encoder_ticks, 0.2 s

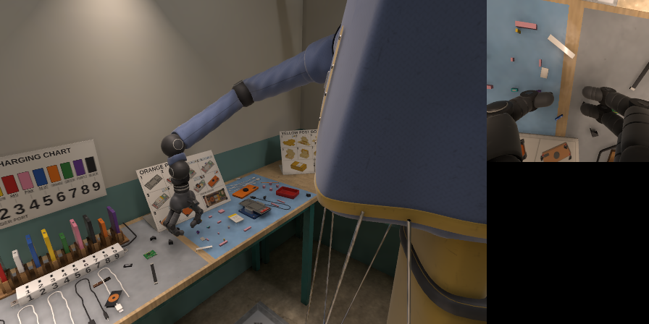R joints 73 35 -103 99 -67 -16 86, 689 -154 64, 0 4 -100, 42 90 4, 44, tips 0 -34 159, 15 32 160, -15 32 159. Torso joints 919. Base. Camera 155 648 676, 30 -89 -33, -95 -30 -5
2882,2451,872,3173,1286,1863,3031,44,0,-34,159,15,32,160,-15,32,159,919,0,0,2048

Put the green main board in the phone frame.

2894,2378,876,3090,1270,1883,3051,44,0,-34,159,15,32,160,-15,32,159,918,0,0,2048
